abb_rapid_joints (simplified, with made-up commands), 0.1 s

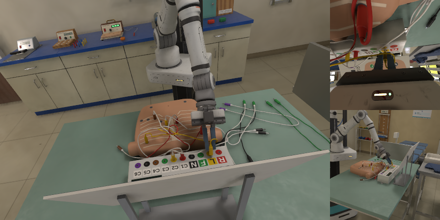R joints -41 42 111 -146 24 161, 591 392 881, 69 29 -66, -39 92 0, 11. Torso joints 499. Base. Camera 992 486 1374, -67 -41 -62, -42 90 -14
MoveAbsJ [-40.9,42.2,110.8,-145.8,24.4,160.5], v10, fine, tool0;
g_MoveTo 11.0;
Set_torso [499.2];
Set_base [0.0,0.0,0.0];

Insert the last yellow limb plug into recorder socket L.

MoveAbsJ [-40.8,41.7,110.8,-144.9,23.4,159.5], v40, fine, tool0;
g_MoveTo 0.0;
